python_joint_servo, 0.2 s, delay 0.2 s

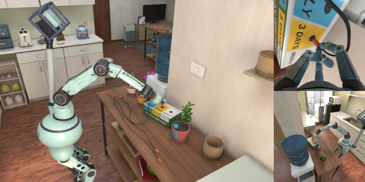R joints 32 41 77 65 37 -91, 671 -280 144, 70 14 -70, 68 16 72, 16, tips 0 28 101, 9 3 144, -9 3 144. Torso joints 284. Base. Camera -181 -1401 1017, 42 77 -48, 88 -48 1
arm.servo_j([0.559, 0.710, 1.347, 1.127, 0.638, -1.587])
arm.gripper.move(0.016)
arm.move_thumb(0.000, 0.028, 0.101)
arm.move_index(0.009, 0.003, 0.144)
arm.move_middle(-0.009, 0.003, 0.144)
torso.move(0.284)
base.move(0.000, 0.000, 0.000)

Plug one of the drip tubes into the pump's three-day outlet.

arm.servo_j([0.559, 0.723, 1.350, 1.147, 0.632, -1.611])
arm.gripper.move(0.001)
arm.move_thumb(0.000, 0.028, 0.102)
arm.move_index(0.002, 0.003, 0.141)
arm.move_middle(0.000, 0.003, 0.140)
